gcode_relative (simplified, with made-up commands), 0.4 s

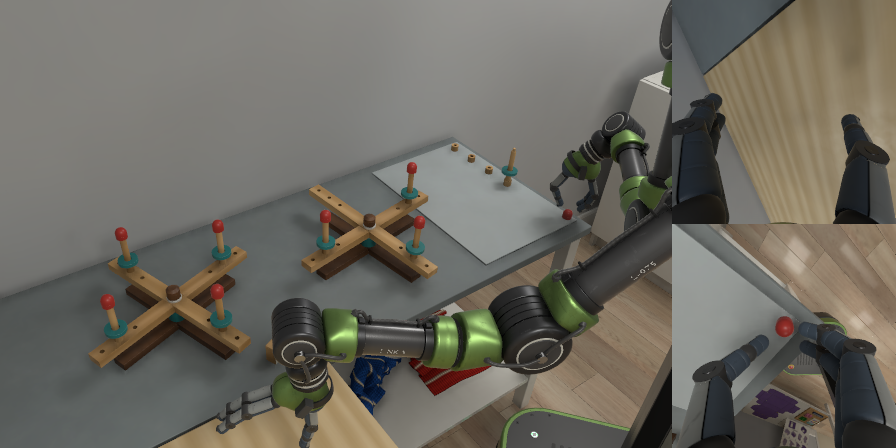R 186 -447 56, 0 0 -100, -100 -5 0, 33, tips 0 -26 145, 12 24 146, -12 25 147. L 673 472 135, 49 20 -85, -78 -33 -53, 126, tips 0 75 145, 12 -74 147, -12 -74 147. Base. Camera 398 1017 1033, 22 -76 -62, -96 -29 1

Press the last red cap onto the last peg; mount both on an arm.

T1 G91 G1 X0.5 Y-1.7 Z-16.1 A0.0 B0.0 C0.0 S33.0
